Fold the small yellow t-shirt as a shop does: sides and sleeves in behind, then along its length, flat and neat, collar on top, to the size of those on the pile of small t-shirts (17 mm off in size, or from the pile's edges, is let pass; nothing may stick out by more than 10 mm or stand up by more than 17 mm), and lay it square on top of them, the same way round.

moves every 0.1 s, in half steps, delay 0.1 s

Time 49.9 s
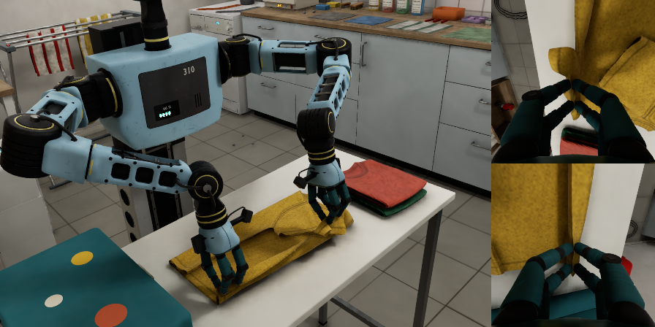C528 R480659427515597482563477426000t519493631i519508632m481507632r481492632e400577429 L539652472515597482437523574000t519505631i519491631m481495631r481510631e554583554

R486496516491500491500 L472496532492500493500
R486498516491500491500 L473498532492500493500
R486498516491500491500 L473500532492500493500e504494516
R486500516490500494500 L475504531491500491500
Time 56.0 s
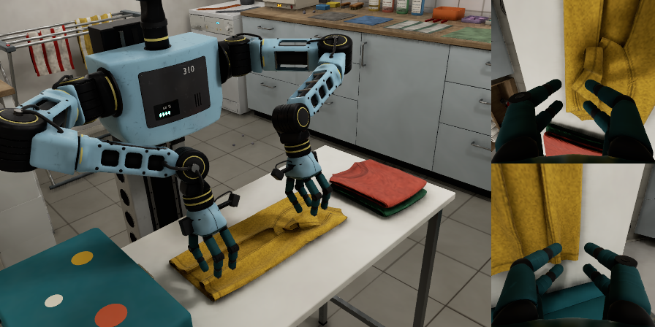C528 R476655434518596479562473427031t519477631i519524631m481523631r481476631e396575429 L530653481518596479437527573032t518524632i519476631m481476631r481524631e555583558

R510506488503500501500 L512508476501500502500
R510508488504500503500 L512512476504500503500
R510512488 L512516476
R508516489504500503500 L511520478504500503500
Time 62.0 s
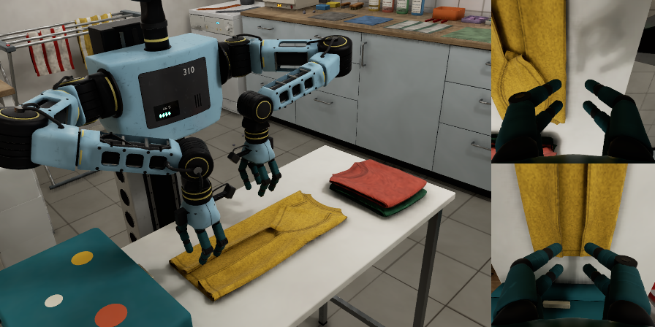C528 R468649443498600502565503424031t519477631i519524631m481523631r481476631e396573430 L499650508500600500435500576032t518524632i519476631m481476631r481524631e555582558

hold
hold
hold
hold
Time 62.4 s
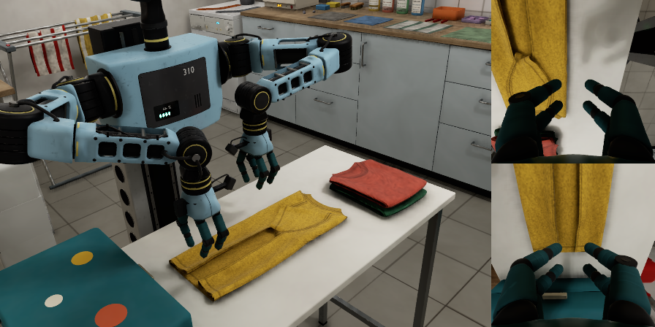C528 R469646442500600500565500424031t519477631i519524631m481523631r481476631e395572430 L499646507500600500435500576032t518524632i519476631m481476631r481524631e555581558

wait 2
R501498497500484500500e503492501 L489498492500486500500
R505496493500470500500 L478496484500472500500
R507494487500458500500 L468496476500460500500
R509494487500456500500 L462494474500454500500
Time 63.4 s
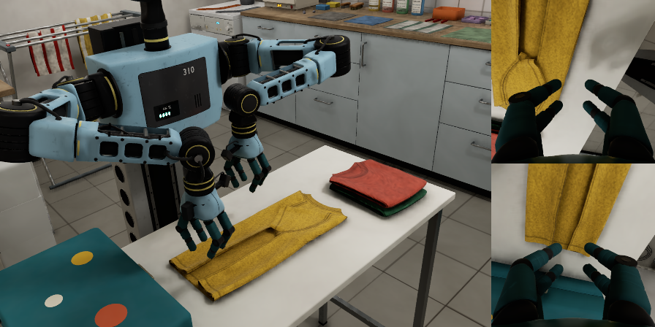C528 R471645439500600500587500451031t519477631i519524631m481523631r481476631e397572430 L490645500500600500413500549032t518524632i519476631m481476631r481524631e550580544

R510496484500454500500 L451496465500454500500
R510496484499454498500 L450496463498454501500
R511496486499454498500 L447496462498454501500
R512498485500454500500 L446498460498454501500
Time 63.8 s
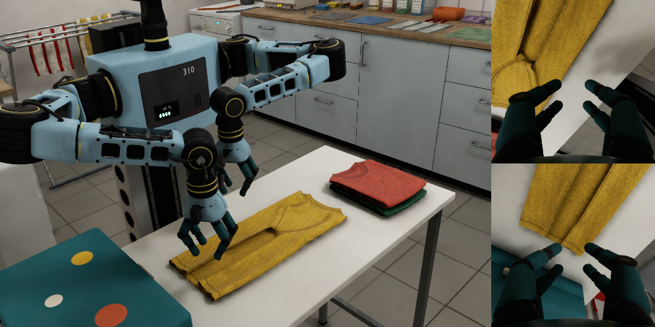C528 R473644436500600500597500476031t519477631i519524631m481523631r481476631e398573430 L482645494500600501403500524032t518524632i519476631m481476631r481524631e544580535

R512498485500452500500e513500500 L446500460498454501500
R512500485500454500500e516498501 L448500459498454501500
R511500486499454498500 L449502461498454501500
R509502487499454498500 L449502461498452501500
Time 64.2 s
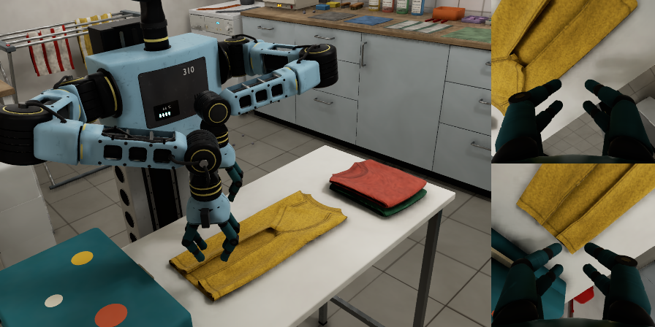C528 R475644433500600500600500502031t519477631i519524631m481523631r481476631e400573430 L474645487500600501400500498032t518524632i519476631m481476631r481524631e537581526

R510504488498454501500 L451504460498452501500
R510506488498454501500 L451506462498454501500
R510508488498454501500 L454508463498454501500
R508508489500454500500 L457508464498454501500
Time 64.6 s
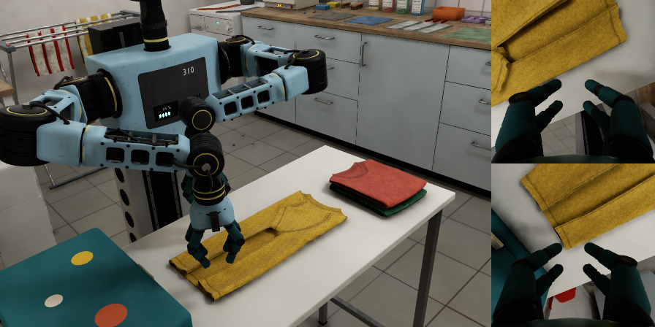C528 R476645431500600500596500528031t519477631i519524631m481523631r481476631e402574430 L466646480500600501404500472032t518524632i519476631m481476631r481524631e529582519

R507510492500454500500 L459510465498454501500
R505512493500454500500 L462512465498454501500
R506514495499454498500 L465514466497454499500
R504514495499454498500e509504500 L468514467497454499500
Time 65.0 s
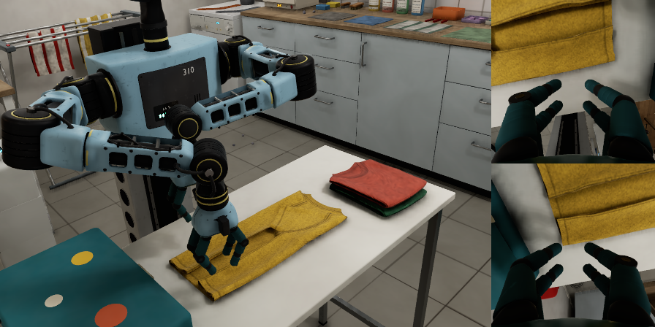C528 R477647429500600500585500552031t519477631i519524631m481523631r481476631e403576429 L459647474500600501415500448032t518524632i519476631m481476631r481524631e522583514

R503516496500454500500 L471516470500454500500
R503516496500454500500 L472518472500454500500
R502518499500454500500 L476520474498454501500
R503518501499456498500 L478520475498456501500
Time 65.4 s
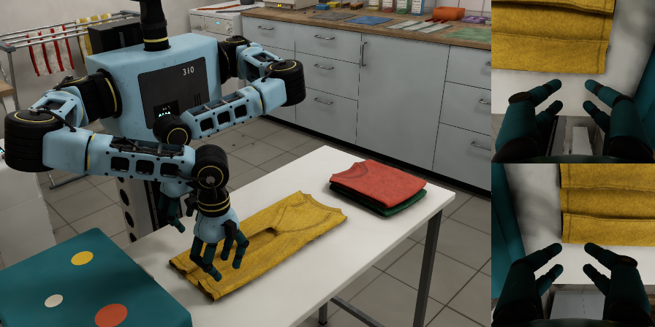C528 R478650428500600500569500572031t519477631i519524631m481523631r481476631e404577429 L454650468500600501431501427032t518524632i519476631m481476631r481524631e516585511

R501520502498468501500 L482520478498468501500
R499520503498482501500 L485520479
R499522503 L486520480
R499520503 L488520481
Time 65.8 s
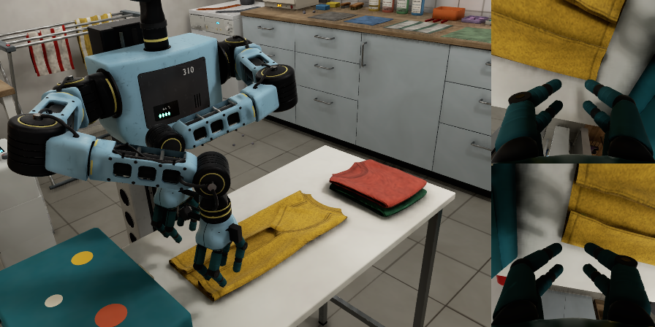C528 R478654428500600500555500583031t519477631i519524631m481523631r481476631e405578429 L451654464500600501445501417032t518524632i519476631m481476631r481524631e511587509

R500522504 L492520484
R498520505 L493522486
R498520505 L494520488
R496518506 L496520488
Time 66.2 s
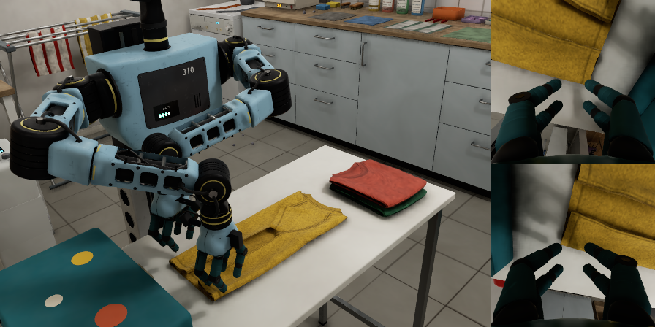C528 R478658428500600500555500583031t519477631i519524631m481523631r481476631e405580429 L449658461500600501445500417032t518524632i519476631m481476631r481524631e508590508

R496518506 L497518490
R496518506 L498518492
R498518505 L498518492
R498516505 L499516494
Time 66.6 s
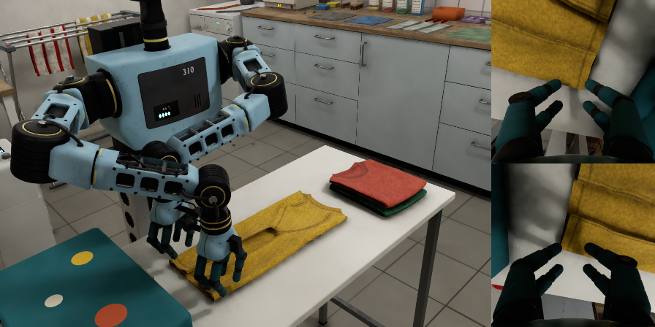C528 R477661428500600500555500583031t519477631i519524631m481523631r481476631e405581429 L449661459500600500445500417032t518524632i519476631m481476631r481524631e506591508

hold
hold
R500500504 L501500502
hold
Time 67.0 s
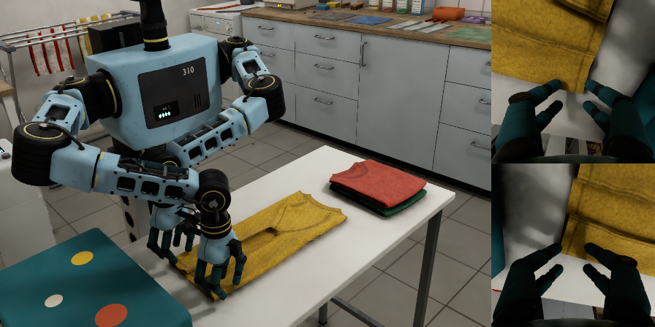C528 R477662429500600500555500583031t519477631i519524631m481523631r481476631e405582429 L449663458500600500445500417032t518524632i519476631m481476631r481524631e505592508

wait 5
R502500504 L502502504
R502504504 L502504504
R504508503e507500501 L502508504
R504512503e507502501 L502512504
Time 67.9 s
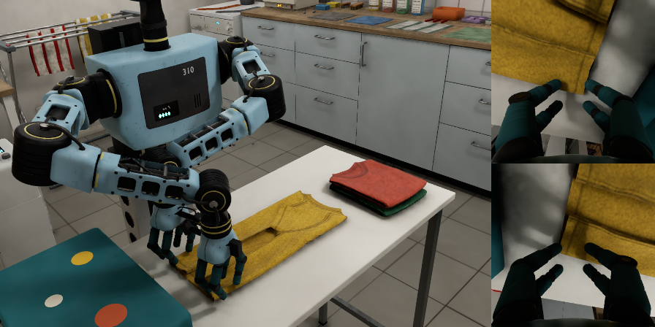C528 R477663429500600500555500583031t519477631i519524631m481523631r481476631e406582429 L449663458500600500445500417032t518524632i519476631m481476631r481524631e505592508

R504514503e507504501 L502514504
R502514504e507506501 L503514505
R502514504e507506501 L503514505
R502512504 L503514505
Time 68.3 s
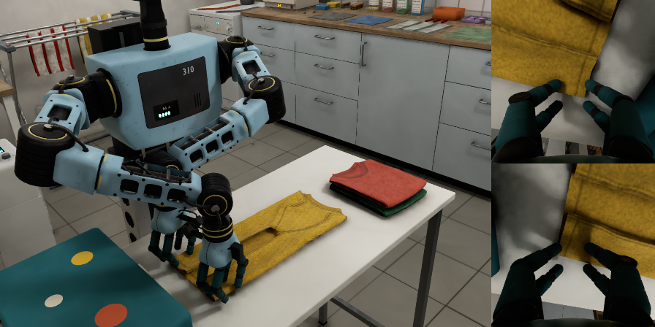C528 R478665429500600500555500583031t519477631i519524631m481523631r481476631e407583429 L449665458500600500445500417032t518524632i519476631m481476631r481524631e505593508

R504512503 L503512505
R504508503 L504510503
R502506504 Lt500499499
hold
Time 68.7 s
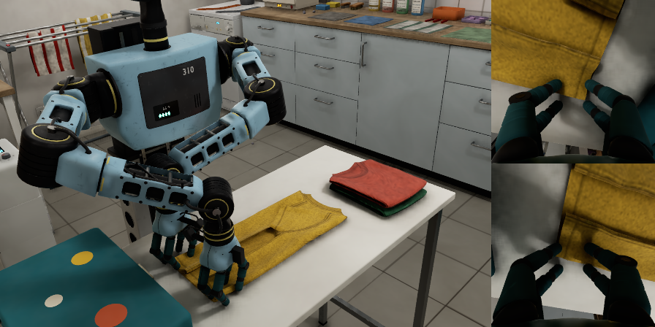C528 R478667429500600500555500583030t519477631i519523631m481523631r481476631e408583429 L450667459500600500445500417032t518524632i519477631m481476631r481524631e505594508

hold
L501504502
Rt500499500
hold
R502502504t500504500i500496500m500495500r500504500 L503504505t500496500i500504500m500505500r500495500
R504502507 L506504508
R507502510m500495500r500504500 L508504512m500505500r500495500
